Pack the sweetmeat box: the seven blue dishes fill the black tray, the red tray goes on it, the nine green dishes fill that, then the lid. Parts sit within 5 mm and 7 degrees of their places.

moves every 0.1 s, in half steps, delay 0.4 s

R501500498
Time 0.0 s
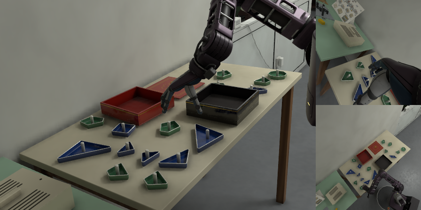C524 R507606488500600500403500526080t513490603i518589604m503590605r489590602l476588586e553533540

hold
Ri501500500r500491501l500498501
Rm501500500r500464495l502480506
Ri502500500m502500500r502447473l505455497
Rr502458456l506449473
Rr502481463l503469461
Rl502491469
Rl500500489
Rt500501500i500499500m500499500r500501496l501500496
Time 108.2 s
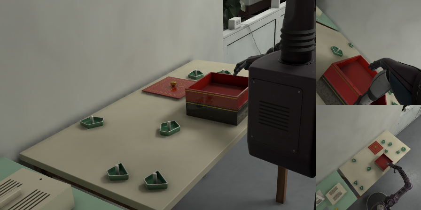C524 R575626597466593515415462536080t512490603i520590604m506590605r492534556l482532552e642580527

R497468498
R498444496
R500424497
R500416497
R498418499
R498436499
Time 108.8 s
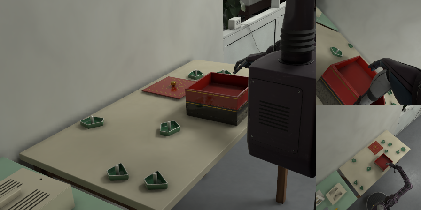C524 R575621597466593515415463536080t512489603i520589604m506590605r492533556l482532551e643580526

R497456498
R497480498
hold
R498498499
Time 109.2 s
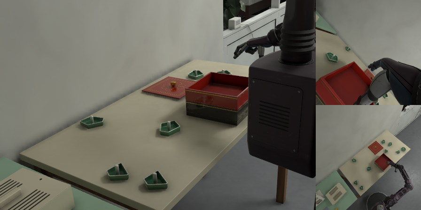C524 R576604597466593515415462536080t512489603i520589604m506590605r492533556l482532550e643578526

hold
hold
R495496497502500504500
R484484498506498509500
R471468499511496515500
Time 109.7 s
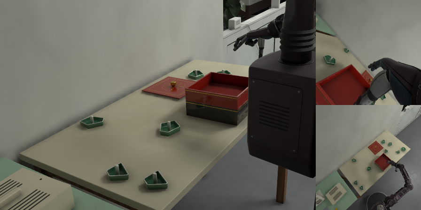C524 R575601597466593515415462536080t512489603i520589604m506590605r492533556l482532550e643578526

R460452501517496524500
R452436502523498533500
R449422503525500540500
R452410505526506546500
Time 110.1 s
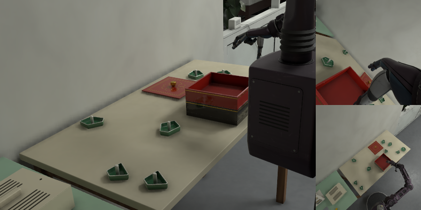C524 R572597597459590518417456533080t512489603i520589604m506590605r492533556l482532550e643578526

R459404510525514547500
R471404516521524547500
R482412522513532544500
R494430525505538538500
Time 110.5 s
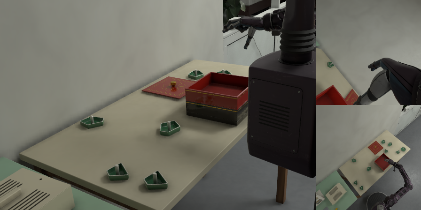C524 R561581598437570533433429524080t512489603i520589604m506590605r492533556l482532550e642577527

R503456527493542527500
R510484524482544514500
R511518515468542500500
R506550502459536485500
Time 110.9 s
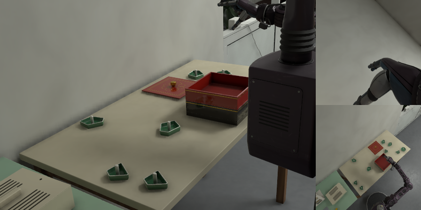C524 R557562604429545554464411527080t512489603i520589604m506590605r492533556l482532550e641577528

R502572484453526474500
R498588464450514464500
R495592445449502458500
R496588430451494455500
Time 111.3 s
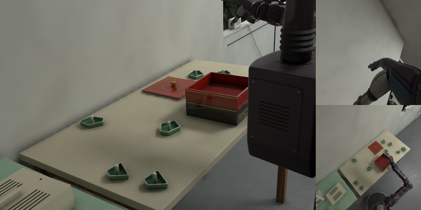C524 R560565608446556563477418553080t512489603i520589604m505590605r492533556l482532550e640576529

R496578419453486456500
R500568417457480460500
R503552424464478464500
R505538435471480472500
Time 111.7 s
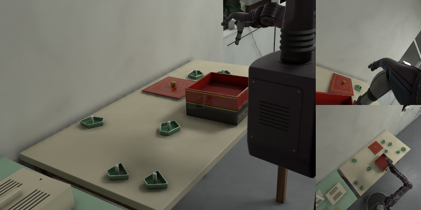C524 R560586597469587538461452578080t512489603i520589604m505590605r492533556l482532550e640575529

R504526449478484479500
R503514468488488486500
R500504486495494494500
hold
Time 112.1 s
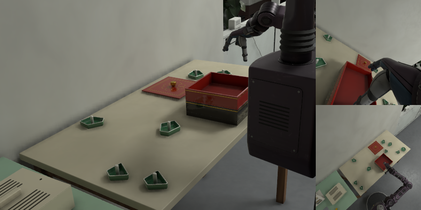C524 R562598580491599510441486579080t512489603i520589604m505590605r492533556l482532550e639575530

hold
hold
hold
R498500499
